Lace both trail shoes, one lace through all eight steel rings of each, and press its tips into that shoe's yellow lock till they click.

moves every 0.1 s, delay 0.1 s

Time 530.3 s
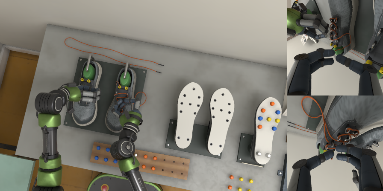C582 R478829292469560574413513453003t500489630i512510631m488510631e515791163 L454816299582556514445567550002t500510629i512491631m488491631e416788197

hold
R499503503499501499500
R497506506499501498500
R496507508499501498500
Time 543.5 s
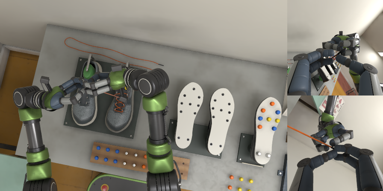C582 R453750295402511485501420440000t500496629i512508633m488502631e516763213 L453756294594490532515427433005t500512630i512489631m488489631e409786202

L485500492t500506503
Rt500503498i500495497m500497498 Lt500495498
Lt500492496
Rt500503498i500496497 Lt500492496
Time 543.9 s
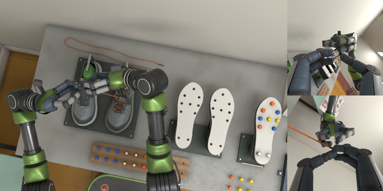C582 R452751295402511485501420439000t500496630i512504632m488502631e516763213 L448756292594490532515427433011t500518633i512489631m488489631e408786201

hold
hold
hold
hold
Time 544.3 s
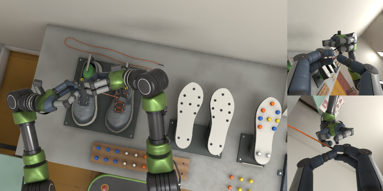C582 R452751295402511485501420439000t500496630i512504632m488502631e516763213 L449756292594490532515427433005t500512630i512489631m488489631e408786201

hold
L501499498
hold
hold
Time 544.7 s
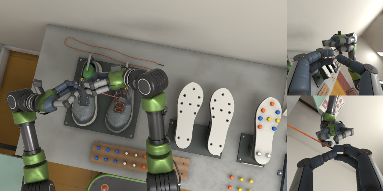C582 R452751295402511485501420439000t500496630i512504632m488502631e516763213 L449756291594490532515427433005t500512630i512489631m488489631e408786201

hold
hold
hold
hold
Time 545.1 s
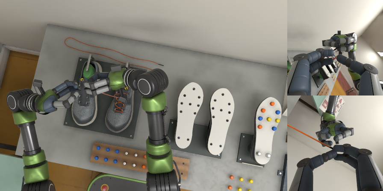C582 R452751295402511485501420439000t500496630i512504632m488502631e516763213 L449756291594490532515427433005t500512630i512489631m488489631e408786201

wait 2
L508498501501500501500
L515497504502500501500
L520497505502500501500
L520497505
